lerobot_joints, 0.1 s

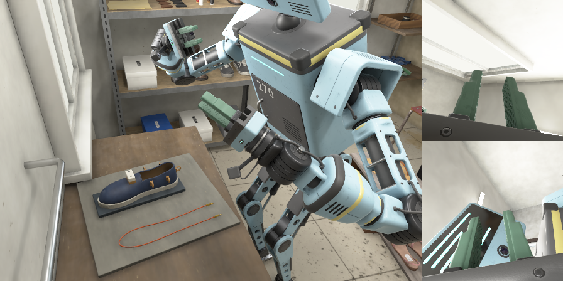R joints 63 41 -23 129 -36 39 55, 357 -84 512, -14 93 35, -27 31 -91, 26. L joints 37 57 -5 128 -19 12 31, 477 232 472, 55 -70 45, 11 60 79, 26. Torso joints 435. Base. Camera 748 771 784, -39 -73 -56, -89 45 2
{"right_j1.pos": 63.2, "right_j2.pos": 41.4, "right_j3.pos": -22.7, "right_j4.pos": 128.8, "right_j5.pos": -36.4, "right_j6.pos": 38.9, "right_j7.pos": 54.7, "right_grip.pos": 24, "left_j1.pos": 37.1, "left_j2.pos": 56.9, "left_j3.pos": -5.1, "left_j4.pos": 128.2, "left_j5.pos": -18.6, "left_j6.pos": 11.5, "left_j7.pos": 30.9, "left_grip.pos": 24, "t1.pos": 434.6, "forward.pos": 0.0, "left.pos": 0.0, "turn_left.pos": 0.0}

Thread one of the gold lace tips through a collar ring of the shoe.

{"right_j1.pos": 60.7, "right_j2.pos": 38.0, "right_j3.pos": -29.0, "right_j4.pos": 129.0, "right_j5.pos": -34.9, "right_j6.pos": 25.4, "right_j7.pos": 61.7, "right_grip.pos": 24, "left_j1.pos": 36.6, "left_j2.pos": 62.4, "left_j3.pos": -11.1, "left_j4.pos": 131.9, "left_j5.pos": -11.2, "left_j6.pos": -3.0, "left_j7.pos": 39.7, "left_grip.pos": 24, "t1.pos": 434.7, "forward.pos": -0.1, "left.pos": 0.0, "turn_left.pos": 0.0}
